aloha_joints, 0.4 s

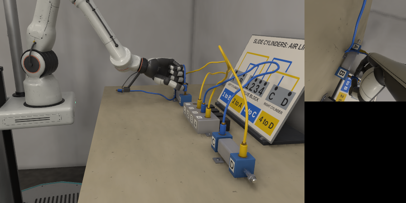R joints 24 10 136 -18 -48 -52, 652 -203 76, 70 -63 -34, 65 76 -8, 1, tips 26 51 154, 26 80 156, 9 65 88, -14 61 79, -32 60 71. Torso joints 447. Base. Camera 244 -1207 332, 24 93 -28, 97 -25 0
[0.411, 0.183, 2.372, -0.313, -0.832, -0.904, 0.00, 0.026, 0.051, 0.154, 0.026, 0.080, 0.156, 0.009, 0.065, 0.088, -0.014, 0.061, 0.079, -0.032, 0.060, 0.071, 0.447, 0.000, 0.000, 0.000]

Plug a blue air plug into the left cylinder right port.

[0.409, 0.189, 2.365, -0.310, -0.829, -0.905, 0.00, 0.026, 0.059, 0.151, 0.028, 0.072, 0.151, 0.009, 0.064, 0.089, -0.015, 0.062, 0.078, -0.031, 0.060, 0.072, 0.447, 0.000, 0.000, 0.000]
